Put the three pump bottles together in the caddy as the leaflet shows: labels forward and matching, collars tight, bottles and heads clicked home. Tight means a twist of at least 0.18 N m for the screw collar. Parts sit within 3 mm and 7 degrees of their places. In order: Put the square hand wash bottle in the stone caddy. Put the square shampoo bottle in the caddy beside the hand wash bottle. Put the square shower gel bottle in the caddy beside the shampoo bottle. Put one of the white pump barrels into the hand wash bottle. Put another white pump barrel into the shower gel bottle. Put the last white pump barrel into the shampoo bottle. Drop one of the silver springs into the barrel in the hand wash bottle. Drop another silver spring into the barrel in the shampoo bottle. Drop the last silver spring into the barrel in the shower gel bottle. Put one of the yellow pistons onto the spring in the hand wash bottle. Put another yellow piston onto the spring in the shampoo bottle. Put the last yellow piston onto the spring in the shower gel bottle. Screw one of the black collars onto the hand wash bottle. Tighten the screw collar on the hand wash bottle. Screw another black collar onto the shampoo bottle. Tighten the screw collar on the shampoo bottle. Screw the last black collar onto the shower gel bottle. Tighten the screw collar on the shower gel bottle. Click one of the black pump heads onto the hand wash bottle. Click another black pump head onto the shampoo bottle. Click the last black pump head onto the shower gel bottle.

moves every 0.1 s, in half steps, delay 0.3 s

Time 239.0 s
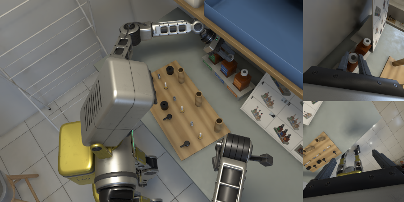C561 R527713298500600500513500401110e502669231 L555764438570561462453500412028e446723448

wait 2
L496486500502502501500
L489476499503504504500
L468478491506508510500
L443490479509516517497
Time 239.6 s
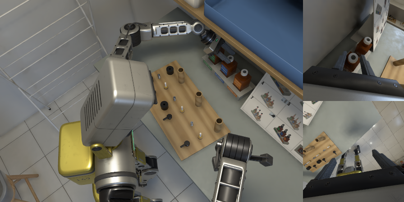C561 R527713298500600500513500401110e502669231 L555765438570561462453500412041e446724448

L417504467517524523500
L399520455522532531495
L390540447527538534500
L386556442531542534497
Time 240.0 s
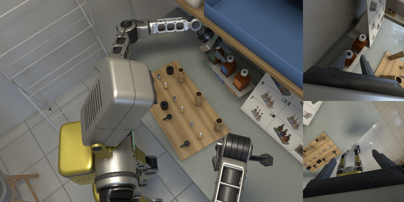C561 R527713298500600500513500401110e502669231 L548761436563568461447500415040e442719450

L385562440533544530500
L384560441534544529500
L386558445538542526500
L393554449538540522500
